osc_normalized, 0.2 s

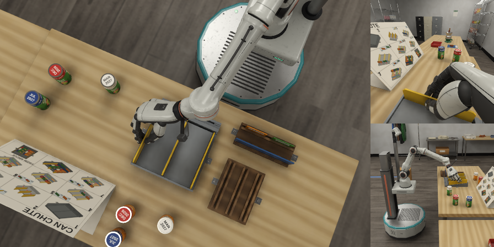R 758 -249 78, 55 -7 -83, -3 -100 6, 0, tips 22 54 176, 33 75 178, 10 75 178, -14 60 80, -31 59 72. Base. Camera 824 -67 1220, -15 -6 -99, -40 91 1

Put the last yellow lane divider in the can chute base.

[0.000, 0.000, -0.031, 0.000, 0.000, 0.000, 1.00, 0.000, 0.000, 0.000, 0.000, 0.000, 0.000, 0.000, 0.000, 0.000, 0.000, 0.000, 0.000, 0.000, 0.000, 0.000, 0.000, 0.000, 0.000]
